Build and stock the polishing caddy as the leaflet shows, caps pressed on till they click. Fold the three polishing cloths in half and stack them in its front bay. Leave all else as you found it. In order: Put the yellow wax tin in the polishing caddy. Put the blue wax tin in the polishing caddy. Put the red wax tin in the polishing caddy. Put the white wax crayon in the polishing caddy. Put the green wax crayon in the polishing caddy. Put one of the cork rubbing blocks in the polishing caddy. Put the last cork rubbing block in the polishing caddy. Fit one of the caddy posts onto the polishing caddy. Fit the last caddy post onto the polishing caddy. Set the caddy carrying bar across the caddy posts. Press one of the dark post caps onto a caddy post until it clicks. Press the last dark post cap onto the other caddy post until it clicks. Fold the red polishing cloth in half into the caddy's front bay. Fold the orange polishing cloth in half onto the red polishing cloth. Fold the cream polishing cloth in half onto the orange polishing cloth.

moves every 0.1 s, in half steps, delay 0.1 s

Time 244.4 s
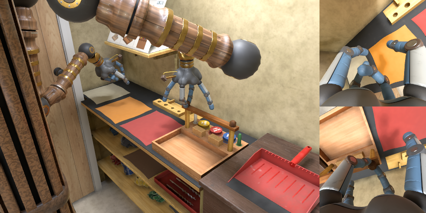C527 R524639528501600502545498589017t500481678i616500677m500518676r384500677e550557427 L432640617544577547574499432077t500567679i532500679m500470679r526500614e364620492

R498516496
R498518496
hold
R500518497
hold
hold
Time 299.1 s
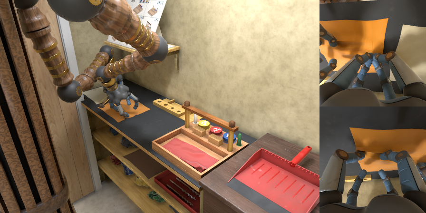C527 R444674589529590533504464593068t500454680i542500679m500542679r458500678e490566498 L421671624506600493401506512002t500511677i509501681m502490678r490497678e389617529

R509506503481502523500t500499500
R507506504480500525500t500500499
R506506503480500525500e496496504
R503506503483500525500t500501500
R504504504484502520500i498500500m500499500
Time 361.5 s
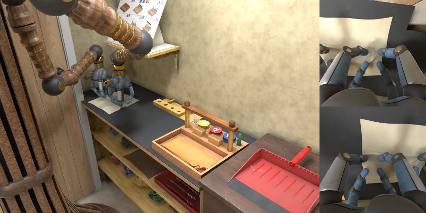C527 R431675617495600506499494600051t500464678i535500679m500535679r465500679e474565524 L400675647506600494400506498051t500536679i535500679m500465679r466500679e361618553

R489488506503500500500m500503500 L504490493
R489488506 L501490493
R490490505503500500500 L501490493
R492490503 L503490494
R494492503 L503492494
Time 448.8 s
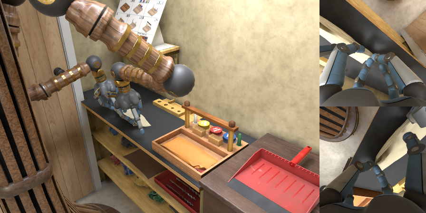C527 R456669546511599511588485545000t500494679i616500677m501512678r384500677e510582456 L425669587522597514417526451000t500509678i545500679m500490680r455500679e328617514

R500494500 L500496500
R499494499 L500496500
R500496500501498499500 L499496499
hold
R499498499
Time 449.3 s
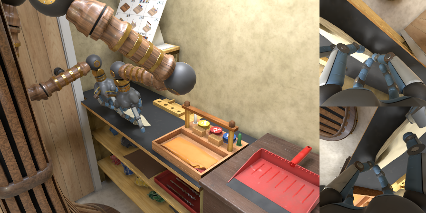C527 R456668546513598513587483546000t500494679i616500677m501512678r384500677e511581457 L425668587522597514417526451000t500509678i545500679m500490680r455500679e328617514

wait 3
Ri498500500r499500499
Ri491500504r509500504
Ri491500504
Ri491500503r509500504
Ri491500503r509500503
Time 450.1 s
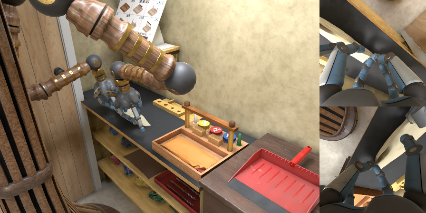C527 R456667546513598513587483546000t500494679i608500680m501512678r391500680e511581457 L425668587522597514417526451000t500509678i545500679m500490680r455500679e328617514

Ri491500503r509500503
Ri491500503r509500503
Ri491500502r509500503
Ri490500502r510500502
Ri490500502r510500502
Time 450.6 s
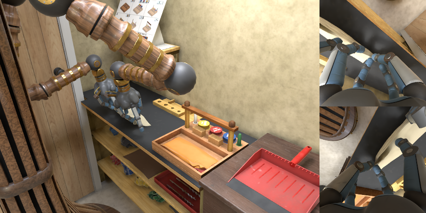C527 R456667546513598513587483546000t500494679i595500684m501512678r404500684e511581457 L425668587522597514417526451000t500509678i545500679m500490680r455500679e328617514

Ri490500502r510500502
Ri490500501r510500502
R499498499i490500501r510500501 L499496499
R501490499506498497500i490500501r510500501 L500488500497498503500
R503480500512494492500i490500501r510500501 L503478503494498503500
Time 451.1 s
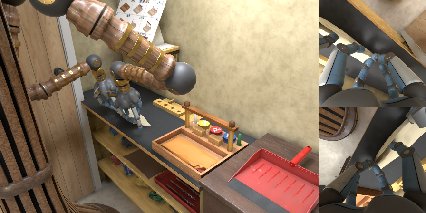C527 R456667546513598513587482546000t500493680i580500686m501511677r419500687e511581457 L425667587521597513417525451000t500509678i545500679m500490680r455500679e328617514

R507470501511494494500i490500500r510500501 L507468504497498500500
R510460504505498494500i490500500r510500500 L507458504503500497500
R513448504505500494500i490500500r510500500e513480504 L510448501505500494500
R514440502507500493500i490500500r510500500e518474501 L513442501505500494500
R523440499507500490500i492500499r510500500e520474496 L518440498507500493500
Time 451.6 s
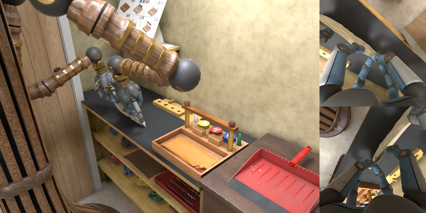C527 R459656547518596522584473547000t500493680i566500686m501510677r433500688e514577455 L427656588523596514418527450000t500509678i545500679m500490680r455500679e331618517

R525444496507500490500i494500499r510500499e520474494 L524442495508500491500
R529446489507500490500i496500499r510500499e522472485 L528446488507500490500
R532448483508500491500i496500499r510500499e523470475 L530450482507500490500
R537454477508500491500i496500499r509500499e524470468 L535454478508500491500
R541460473505500491500r509500498e524470462 L539460473508500491500
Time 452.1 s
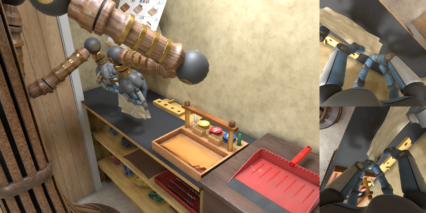C527 R468641545526592529582463544000t500493680i557500685m501510677r448500687e520569451 L435641585531593521420537452000t500509678i545500679m500490680r455500679e333618519

R543470469505500491500i497500499r509500498e522468455 L544470467507500493500
R544478464505500491500i497500499r508500498e521466448 L545478463504500493500
R547484462504500493500r507500498e519466441 L545484460504500493500
R547488459504502496500i497500499e516466436 L545486457504500493500
R547490459504502496500r504500498e513466433 L545488457505500494500
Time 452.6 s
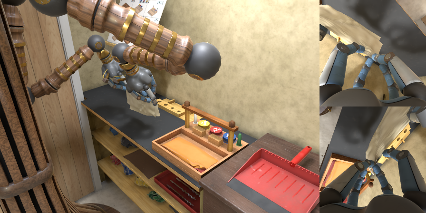C527 R481635536532589533579455542000t500493680i553500684m501510677r460500684e526560438 L448635576537589526423545454000t500509678i545500679m500490680r455500679e336619521

R545490457503500494500i498500499e512466432 L544490456504500496500
R545490457503500494500i498500499r503500498e509462435 L544492456503502494500
R545492457504500496500i498500499r503500498e505460433 L542494457503502494500
R544494456i498500499r503500498e503460432 L542494455
R544494456501500496500i498500499r503500498e501462435 L544494456501500496500
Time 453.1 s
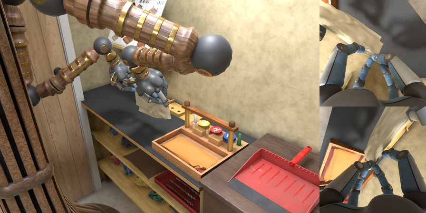C527 R495632524536586536577451540000t500494680i550500682m501511678r464500681e528550419 L461632564540587529425550456000t500509678i545500679m500490680r455500679e341619524

R544494456i498500499r503500498e496462436 L544494456501500496500
R544496456503500497500i498500499e493458434 L541496456503500497500
R542496455i498500499e491458434 L542498455
R542498455501500499500i498500499e488460437 L542498455501502496500
R544498456503500497500i498500499e485460440 L542496455
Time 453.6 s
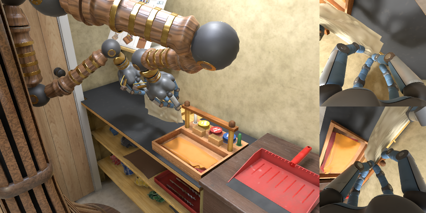C527 R507631512538584538576448540000t500494679i547500681m501511678r468500679e527540400 L474631551542585531426552457000t500509678i545500679m500490680r455500679e351620529

R544498456i498500498e485456445 L541498456500500497500
R542498455501500499500e483458448 L542498455500500497500
R542498455501500499500e480462451 L542498455
R542498455500500497500e480464451 L542498455503500497500
R542498455500500497500e480462454 L541500453
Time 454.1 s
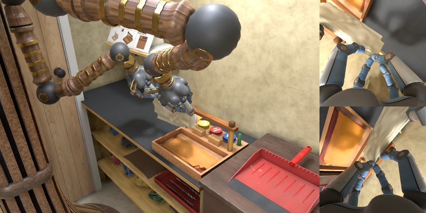C527 R520632499540583539575446539000t500494679i545500679m501511678r468500679e522528385 L487631539544584532427554458000t500509678i545500679m500490680r455500679e363620532

R542498455503500497500e477462454 L541500453500502497500
R542498455e477462460 L539498455500502497500
R542498455501500499500e479464467 L539498455
R542500455e479466467 L541500453
R541500453501500499500e479466470 L542500455500500497500
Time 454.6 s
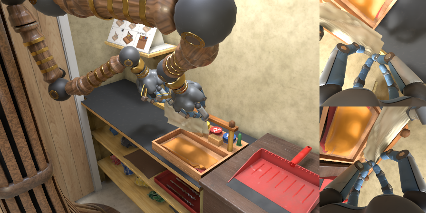C527 R533632487541582540574444538000t500494679i545500679m501511678r468500679e516518373 L499632526545583533428556459000t500509678i545500679m500490680r455500679e376617535

R541498453 L539498455
R535498459 L535498459
R531498464 L530500465
R523500472 L523500469
R518500478 L518498478
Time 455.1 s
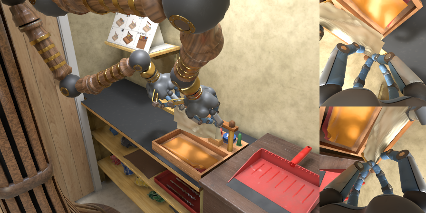C527 R543632475541582540574444538000t500494679i545500679m501511678r468500679e511510366 L509632514546582534429557459000t500509678i545500679m500490680r455500679e390614535

R512498484 L511498485
R507498490 L507498490
hold
hold
hold
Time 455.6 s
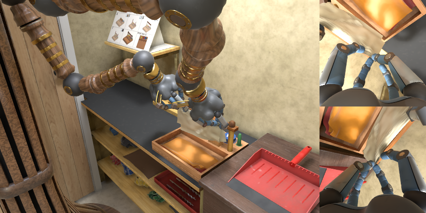C527 R546632472541582540574444538000t500494679i545500679m501511678r468500679e509508364 L512632511546582533429557459000t500509678i545500679m500490680r455500679e394612534

hold
hold
R497496503 L496500502
hold
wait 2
R499500501e504502504 L500500503
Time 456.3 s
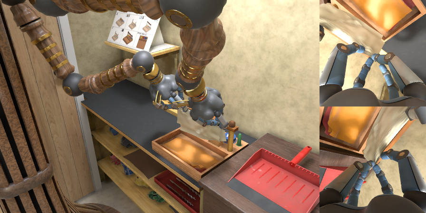C527 R546632473541582540574444538000t500494679i545500679m501511678r468500679e510508364 L512632511546582533429557459000t500509678i545500679m500490680r455500679e394612535

R500504503e509506505 L503504506
R503510506e506512508 L507510510
R506514508e507518510 L509514511
R507518510e509520511 L510518512
R507520507e509518511 L512520514
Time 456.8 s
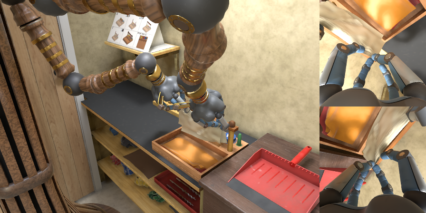C527 R548635474541582540574444538000t500494679i545500679m501511678r468500679e511510366 L514635513546582533429557459000t500509678i545500679m500490680r455500679e394611535

R506522505e507520510 L510522512
R500526506e504528507 L504526507
R497526500e503524506 L497528500
R493524496499500501500 L493526496499500501500
R488524495497500503500 L488524492497500503500
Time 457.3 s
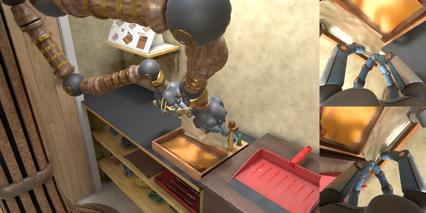C527 R549642475541582540574444538000t500494679i545500679m501511678r468500679e512516368 L517642515546582533429556459000t500509678i545500679m500490680r455500679e393612535

R488524492496500504500 L487524491496500504500
R487522491495500506500 L484522491495500506500
R483520489495500506500 L483520489495500506500
R483518489493500507500 L481518488493500507500
R484518488493500507500e510498512 L483518486493500507500
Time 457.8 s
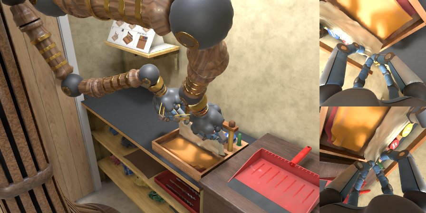C527 R546649472537585537576449540000t500494679i545500679m501511678r468500679e514518370 L513649512541586530426551456000t500509678i545500679m500490680r455500679e392613535

R484518488492502509500e503510506 L483518486493502507500
R484518488492502509500e502512504 L481520488493502510500
R484516488492500509500e503508506 L481518488492500512500
R483518489492500512500e504506507 L481518488490498510500
R483518489491500513500e506506508 L481518488490500510500
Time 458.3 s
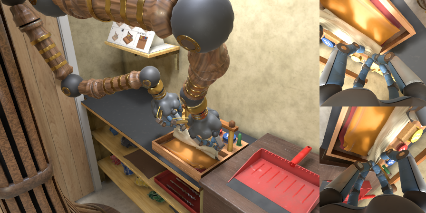C527 R542655469530591530580459543000t500494679i545500679m501511678r468500679e515520371 L508655508534591523422541453000t500509678i545500679m500490680r455500679e392613534

R483516489489500512500e507506510 L481516488489500512500
R481516488490500510500e510504515 L483516486489500512500
R481514488490500510500e515496519 L483514486489500512500
R484514488489500512500e518492522 L481516488491500513500
R483514489489500512500e519494526 L481514488492500512500
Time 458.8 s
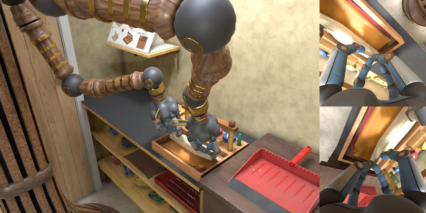C527 R537660465519596522584472546000t500494679i545500679m501512678r468500679e516522374 L504660504523596514418527450000t500509678i545500679m500490680r455500679e392613534

R484512488491500513500e516496523 L483512486490500510500
R484512488491500513500e515498522 L483512489489500512500
R484508491490500510500e512502519 L484510491490500510500
R487506493492500509500e508506512 L487506491492500509500
R490506493493500507500e502512504 L487506491493500507500
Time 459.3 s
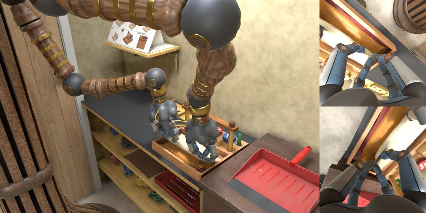C527 R533664462509599513587486548000t500494679i545500679m501512678r468500679e519521378 L499664501513599506416515448000t500509678i545500679m500490680r455500679e394612535

R491504495495500506500e500512503 L488504495495500506500
R490502496496500504500e499512501 L491502497496500504500
Re494514495 L494502497497500503500
R494500500 L496500499
hold
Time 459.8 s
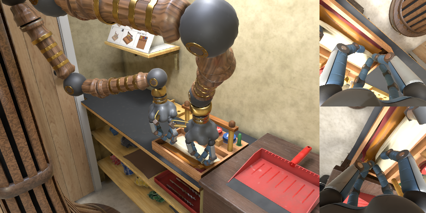C527 R532665461505599510587491548000t500494679i545500679m501512678r468500679e519524378 L498665499509600502415509448000t500509678i545500679m500490680r455500679e395612535

hold
hold
Lt500505500m500496501
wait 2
Lt500505500
Lt500505500m500496501
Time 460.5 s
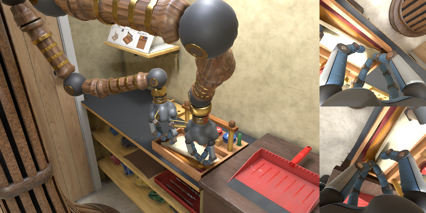C527 R531665461505599510587491548000t500494679i545500679m501512678r468500679e518525377 L498665499509600502415509448007t500514678i545500679m500487680r455500679e395612535

Lt500505499
Lt500506500m500496501
Lt500507501m500496500
Lt500508502m500496500
Lm500496500
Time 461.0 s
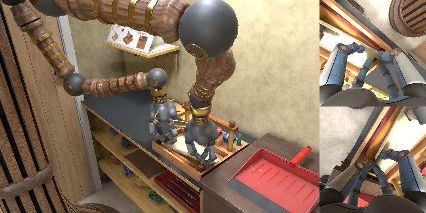C527 R531665461505599510587491548000t500494679i545500679m501512678r468500679e518525377 L498665499509600502415509448020t500522677i545500679m500482681r455500679e395612535

Lm500496500
Lm500496500
Rt500496500m499504500 Lm500496500
Lm500496500
Rt500495500 Lm500496500
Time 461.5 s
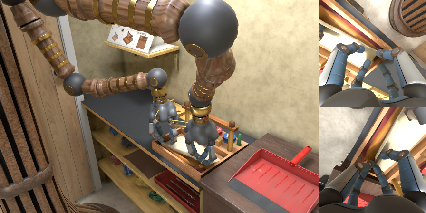C527 R532665461505599510587491548000t500493679i545500679m501512678r468500679e518525377 L498665499509600502415509448031t500527679i545500679m500477681r455500679e395612535

Rt500495500m499504500 Lm500496500
Rt500495500m499504500 Lm500496500
Rt500495500
Rt500495500m500504500 Lm500499499
Rt500495500m500504500
